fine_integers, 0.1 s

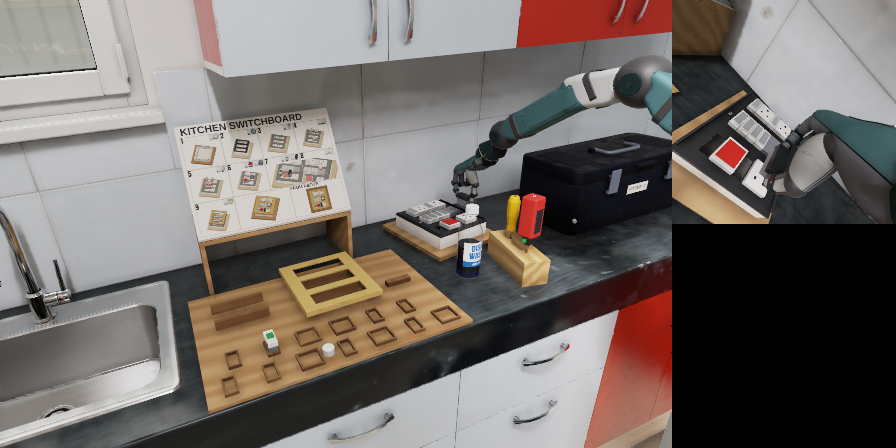R 130 -726 145, -1 -1 -100, 9 -100 1, 26, tips 15 18 124, 15 74 125, 6 44 64. Base. Camera 963 269 652, -34 -84 -42, -91 40 -6
12991,-72580,14544,31296,1425,-164,2590,1474,1821,12401,1520,7389,12505,608,4434,6446,0,0,0

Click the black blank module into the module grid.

14183,-72382,12627,31317,1409,-55,1103,1454,2430,12313,1592,6698,12402,606,4436,6436,-4,0,-2
